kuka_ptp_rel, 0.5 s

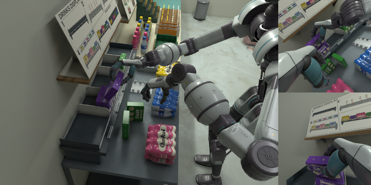R joints 59 21 -57 99 3 -34 84, 776 185 339, 36 73 -58, 85 0 52, 32, tips 21 33 153, 29 84 154, 6 85 154. L joints 50 67 -40 132 50 -74 41, 562 258 306, 0 2 -100, -97 25 0, 52, tips 21 -21 153, 30 -94 155, 6 -94 155. Torso joints 535. Base. Camera 562 1095 1089, 8 -74 -67, -99 -15 5

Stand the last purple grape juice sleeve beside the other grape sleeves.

R: PTP_REL {A1 2.77, A2 -1.54, A3 -0.38, A4 -8.27, A5 0.79, A6 7.40, A7 0.68}
R: GRIP(16.7)
L: PTP_REL {A1 0.13, A2 0.01, A3 0.08, A4 0.04, A5 0.07, A6 -0.07, A7 -0.01}
L: GRIP(52.3)
